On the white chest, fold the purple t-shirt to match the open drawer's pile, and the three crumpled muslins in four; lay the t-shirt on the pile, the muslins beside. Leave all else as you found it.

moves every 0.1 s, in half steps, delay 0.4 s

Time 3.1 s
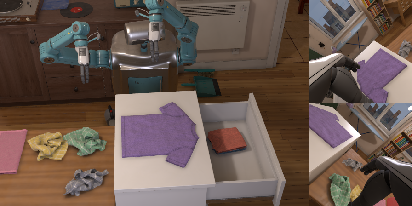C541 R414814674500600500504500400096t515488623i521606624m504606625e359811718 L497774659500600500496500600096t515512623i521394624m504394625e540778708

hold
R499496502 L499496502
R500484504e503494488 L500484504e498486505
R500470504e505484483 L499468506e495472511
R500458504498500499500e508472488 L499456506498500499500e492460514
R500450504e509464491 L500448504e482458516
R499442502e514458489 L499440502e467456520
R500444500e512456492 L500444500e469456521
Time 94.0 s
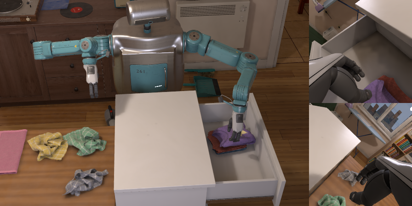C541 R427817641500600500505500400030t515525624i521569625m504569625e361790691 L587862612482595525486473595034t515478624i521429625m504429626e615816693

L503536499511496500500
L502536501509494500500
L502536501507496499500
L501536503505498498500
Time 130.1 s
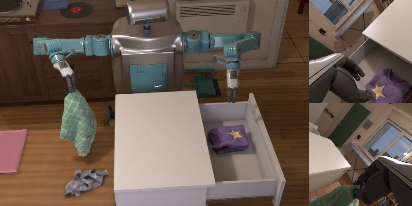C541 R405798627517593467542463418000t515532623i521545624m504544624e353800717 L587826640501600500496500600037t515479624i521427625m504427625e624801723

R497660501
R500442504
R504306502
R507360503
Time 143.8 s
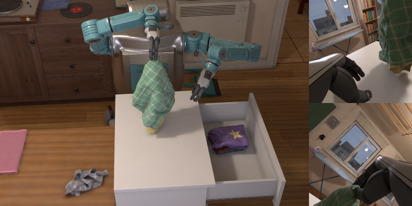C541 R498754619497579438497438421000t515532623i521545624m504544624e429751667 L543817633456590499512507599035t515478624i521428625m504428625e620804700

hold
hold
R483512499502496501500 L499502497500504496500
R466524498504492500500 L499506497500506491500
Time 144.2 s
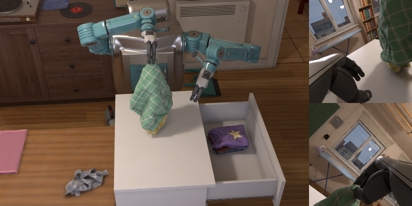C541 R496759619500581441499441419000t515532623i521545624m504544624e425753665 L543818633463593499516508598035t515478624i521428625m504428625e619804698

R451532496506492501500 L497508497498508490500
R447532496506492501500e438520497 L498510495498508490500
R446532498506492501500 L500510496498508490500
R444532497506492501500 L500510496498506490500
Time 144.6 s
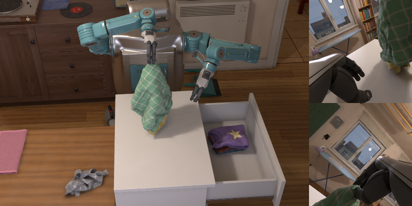C541 R495760619500581442500442419000t515532623i521545624m504544624e423753664 L543818633464593499517508598035t515478624i521428625m504428625e619804698

R443532494506494501500 L498510495498506490500
R445530495508494501500 L498508495499508488500
R451530498508492501500 L500506496498508490500
R452530499506492501500 L500506496498508490500
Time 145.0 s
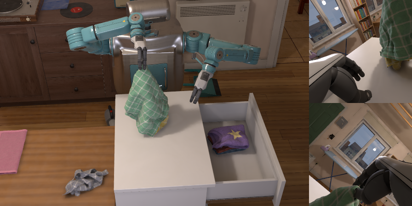C541 R486766618503583445505445417000t515532623i521545624m504544624e410758663 L543820632470595499522508597035t515478624i521428625m504428625e618804695

R455530498506494501500 L497506497499506493500
R455530498506494501500 L497504497500506496500
R458530497506494501500e452524520 L495504496500506496500
R458530497506494501500 L495504498500506496500
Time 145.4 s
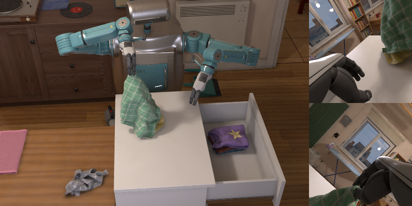C541 R473773618506586450510449414000t515532623i521545624m504544624e397765664 L543822631478597499528507596035t515478624i521428625m504428625e617804693

R457530498504494502500 L493504497500506496500
R457530498504494502500 L493504497500506496500
R458530497506494501500 L491504496498506495500
R458530497506494501500 L489502495497506497500
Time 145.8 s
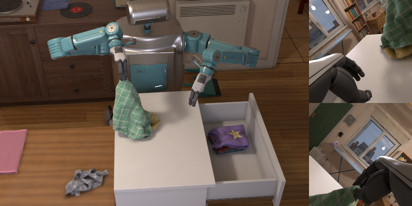C541 R464780617508588453515453413000t515532623i521545624m504544624e386772667 L543823630482598500533506594035t515478624i521428625m504428625e616804691

R457530498505494502500 L488502497499506497500
R457528498504494502500 L488502497500506496500
R458530497504494500500 L488504497500506496500
R456530496506494501500 L486502496500506496500
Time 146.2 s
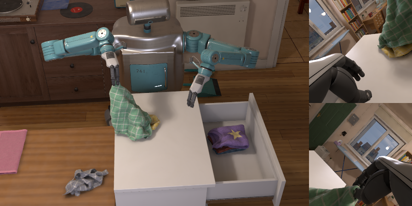C541 R456785617509589456518455412000t515532623i521545624m504544624e377778672 L541823629485599500537506593035t515478624i521428625m504428625e615804689

R455530498505494502500 L486502498500506496500e494492489
R460528497504494502500 L486502498500506496500
R466524498504496502500 L488500497499504497500
R475518498 L493500497499504497500
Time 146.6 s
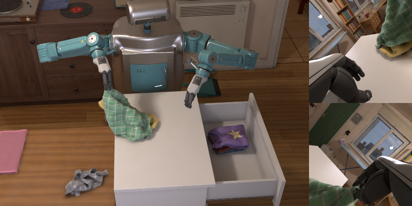C541 R447792617510591460523458412000t515532623i521545624m504544624e369785678 L539824629488599500541505591035t515478624i521428625m504428625e613804686

R487510499503498499500
hold
R500500500500500500500
hold
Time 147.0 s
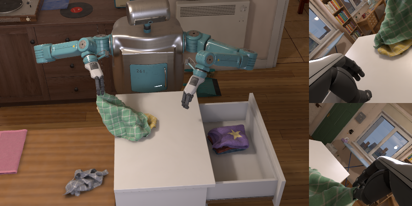C541 R438798616511592463527462412000t515533623i521545624m504544624e364790685 L536824628491600500545504589035t515478624i521428625m504428625e611803683

hold
hold
hold
hold
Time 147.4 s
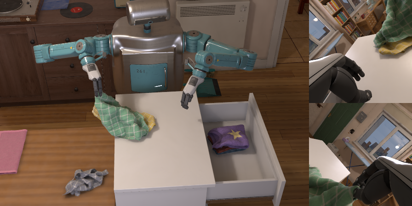C541 R436800616511593465528463411000t515533623i521545624m504544624e363791686 L536824628492600500546504588035t515478624i521428625m504428625e611803683

hold
hold
hold
hold
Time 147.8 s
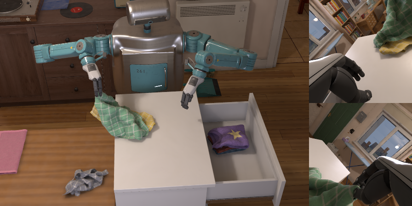C541 R436800616511593465528463411000t515533623i521545624m504544624e363791686 L536824628492600500546504588035t515478624i521428625m504428625e611803683

L486500496500496500500
L471502491501492498500
L455504489500488496500
L445508486500484496500
L439510484500482496500
L439514484500482496500
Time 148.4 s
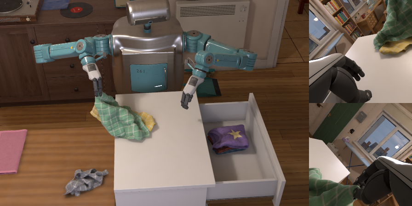C541 R436800616511593464528463411000t515533623i521545624m504544624e363791686 L535824628492600500545504589035t515478624i521428625m504428625e610803682

L441516485500482496500
L443516486500482496500
L444518488498484495500
L444520488497484497500
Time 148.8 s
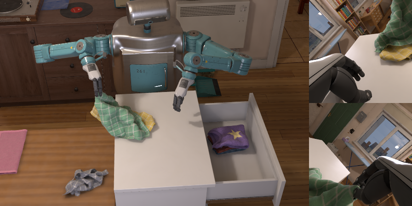C541 R436800616511593464528463411000t515533623i521545624m504544624e363791686 L524826625495600499536502593035t515478624i521428625m504428625e601802672

L442522487499482497500
L441526489499482497500e433498468
L445530491498482499500e437500474
L451534491497482501500
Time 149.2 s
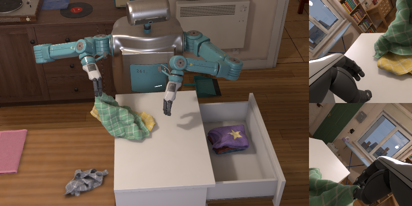C541 R436800616511593464528463411000t515533623i521545624m504544624e363791686 L512830622499600499524501597035t515478624i521428625m504428625e588801662

L471542496499488502500
L489550500500494500500
L500546500
L500536500
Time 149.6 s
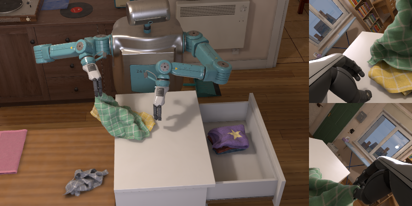C541 R436800616511593465528463411000t515533623i521545624m504544624e363791686 L500835619500600498511502599035t515478624i521428625m504428625e574802655

L500522500
hold
R500500500 Lt501500501
Lt501501501
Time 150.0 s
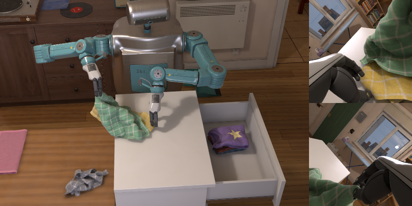C541 R436800616511593464528463411000t515533623i521545624m504544624e363791686 L496844619500600498504502600035t515478624i521428625m504428625e570806654

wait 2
L500500500
L500490500
L500478500
L500468500
L498470499
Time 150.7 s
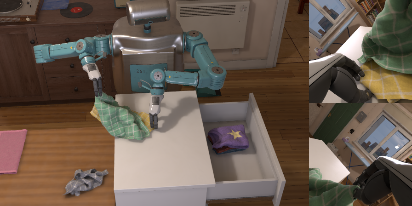C541 R436800616511593464528463411000t515533623i521545624m504544624e363791686 L496846619500600498505502600035t515478624i521428625m504428625e570808654

L496478500
L488490501
L478500501
L475506502e480496496
